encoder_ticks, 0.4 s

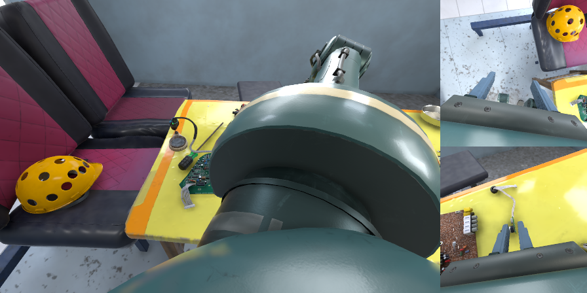R joints 31 94 -106 57 54 -19 106, 78 -883 644, -11 -71 -69, -98 -4 20, 19. L joints 113 45 -94 124 89 -87 79, 418 143 917, 35 0 -93, 0 -100 0, 76. Torso joints 237. Base. Head -62 44. Camera 68 -73 1169, 34 -63 -70, -88 -47 0
2399,3116,842,2700,2658,1828,3257,19,3328,2556,977,3456,3064,1057,2948,76,237,0,0,2048,1342,2549

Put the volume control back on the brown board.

2394,3106,840,2686,2684,1836,3238,19,3328,2555,977,3456,3064,1057,2948,76,237,0,0,2048,1343,2549
